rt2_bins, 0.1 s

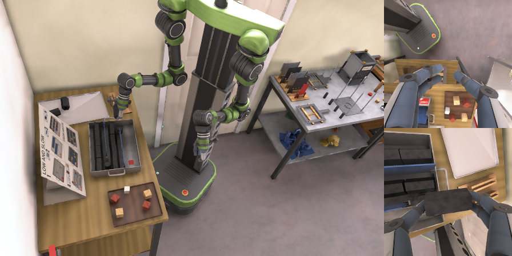R 348 -338 141, -4 -37 -93, -66 -69 30, 74, tips 0 -45 145, 12 46 147, -12 46 146. L 339 222 201, 0 0 -100, 64 77 0, 21, tips 0 20 146, 12 -18 146, -12 -19 147. Base. Camera 1219 543 1484, -60 -27 -76, -56 81 16

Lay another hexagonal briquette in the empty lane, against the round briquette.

0 130 143 125 135 122 129 136 128 128 128 128 128 128 128 128 128 128 128 128 128 128 128 213 128 128 128 128 128 128 128 128 128 128 128 128
